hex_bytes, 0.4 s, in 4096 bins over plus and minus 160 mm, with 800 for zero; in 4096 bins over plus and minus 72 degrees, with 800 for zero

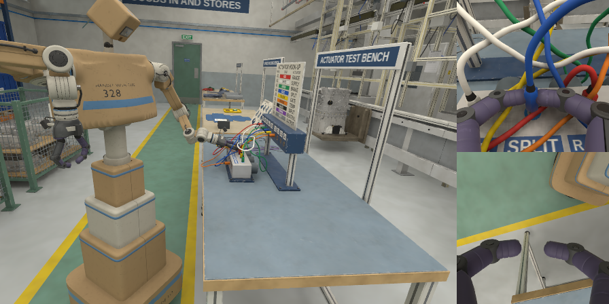R -460 310 720, -1 100 0, 23 0 97, 22, tips 0 -20 130, 0 19 131. L 93 438 1412, 95 29 9, 10 1 -100, 6, tips 0 10 128, 0 -13 131. Base. Camera 550, 2 32 95, 100 -5 0

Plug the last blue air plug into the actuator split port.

8047FA802800800800D2D80080080080080080078A80981D800800800FFF800800800800800800800800800
